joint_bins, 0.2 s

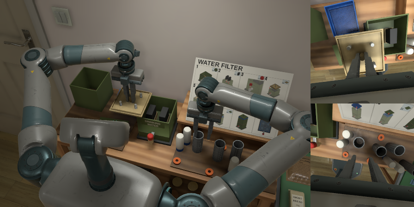R joints 101 41 -95 120 -82 88 -105, 512 -169 184, 0 0 -100, 7 -100 0, 43. L joints 103 38 -92 107 -79 93 -107, 573 176 225, -1 1 -100, 7 -100 -1, 15. Torso joints 747. Base. Camera -257 -295 1175, 64 27 -72, 35 -94 -4

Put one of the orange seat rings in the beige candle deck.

128 143 126 128 125 130 116 86 125 107 126 110 126 125 131 0 127 128 128 128
